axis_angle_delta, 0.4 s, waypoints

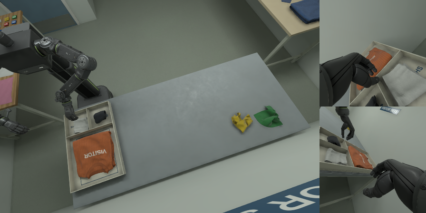R 501 -180 201, 25 27 -93, 63 68 37, 41, tips 13 12 105, 18 65 105, 4 66 106, -10 66 102, -24 67 92. L 502 158 163, 18 -2 -98, -98 13 -18, 12, tips 13 -27 104, 18 -52 106, 4 -51 105, -11 -52 102, -23 -54 92. Base. Camera 1002 782 1187, -36 3 -93, 27 96 -7

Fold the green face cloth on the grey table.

right position: 0.0 0.0 0.0; gripper: 4.1; thumb: 0.0 -0.1 -0.1; index: 0.0 0.0 0.0; middle: 0.0 0.0 0.0; ring: 0.0 0.0 0.0; little: 0.0 0.0 0.0
left position: 1.7 0.5 3.8; rotation: -0.21 -0.96 -0.20 3.8; gripper: 1.2; thumb: 0.0 0.0 0.0; index: 0.0 0.0 0.0; middle: 0.0 0.0 0.0; ring: 0.0 0.0 0.0; little: 0.0 0.0 0.0
base: 0.0 0.0 0.0
